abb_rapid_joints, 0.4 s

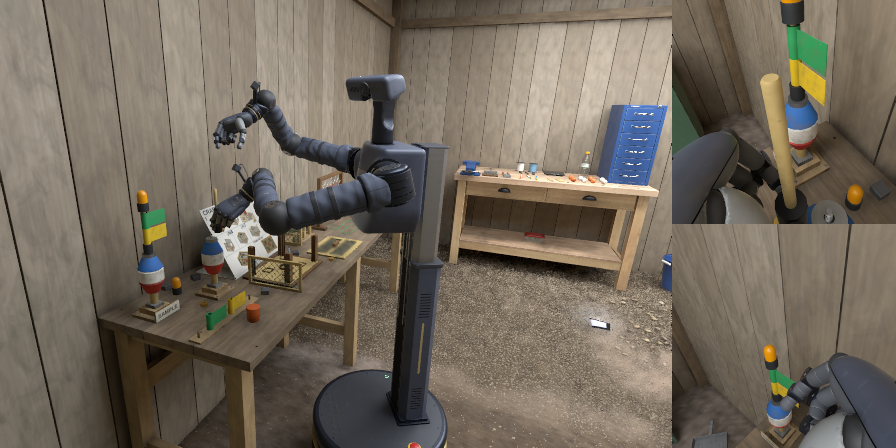R joints 98 40 -59 106 -101 78 -94, 539 -56 1295, 5 64 -76, 100 -8 0, 33, tips 15 14 124, 15 79 125, 7 44 74, -10 40 66, -21 39 60. L joints 74 4 -78 92 27 -105 134, 588 -66 1022, 38 -32 -87, -64 -77 0, 10, tips 16 -30 124, 16 -65 125, 7 -45 63, -10 -43 56, -22 -42 51. Torso joints 719. Base. Camera 376 1264 1428, -14 -95 -29, -99 14 2
T_ROB_R: MoveAbsJ [97.6,40.2,-58.9,106.2,-101.2,78.1,-94.0], vmax, fine, tool0;
T_ROB_R: g_MoveTo 32.9;
T_ROB_R: Set_thumb [14.9,13.6,124.1];
T_ROB_R: Set_index [15.3,79.2,125.4];
T_ROB_R: Set_middle [6.5,43.8,74.2];
T_ROB_R: Set_ring [-9.7,40.1,66.2];
T_ROB_R: Set_little [-21.1,38.8,59.7];
T_ROB_L: MoveAbsJ [73.9,3.9,-78.2,91.8,26.8,-105.4,133.7], vmax, fine, tool0;
T_ROB_L: g_MoveTo 9.9;
T_ROB_L: Set_thumb [16.0,-29.8,123.7];
T_ROB_L: Set_index [16.4,-64.5,125.3];
T_ROB_L: Set_middle [6.6,-44.8,63.0];
T_ROB_L: Set_ring [-10.5,-42.7,55.8];
T_ROB_L: Set_little [-22.2,-41.8,50.7];
Set_torso [719.5];
Set_base [0.0,0.0,0.0];

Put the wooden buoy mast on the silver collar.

T_ROB_R: MoveAbsJ [97.7,40.2,-58.9,106.2,-101.2,78.1,-94.0], vmax, fine, tool0;
T_ROB_R: Set_thumb [14.3,14.2,124.1];
T_ROB_R: Set_index [15.3,79.4,125.4];
T_ROB_R: Set_middle [6.5,43.9,74.0];
T_ROB_R: Set_ring [-9.7,40.1,65.9];
T_ROB_R: Set_little [-20.9,38.8,59.7];
T_ROB_L: MoveAbsJ [74.6,1.3,-79.3,85.8,26.8,-101.7,133.4], vmax, fine, tool0;
T_ROB_L: g_MoveTo 0.0;
T_ROB_L: Set_thumb [22.0,-61.9,109.7];
T_ROB_L: Set_index [21.0,-31.5,110.1];
T_ROB_L: Set_middle [6.6,-44.9,63.0];
T_ROB_L: Set_ring [-10.5,-43.3,55.8];
T_ROB_L: Set_little [-21.8,-41.7,50.5];
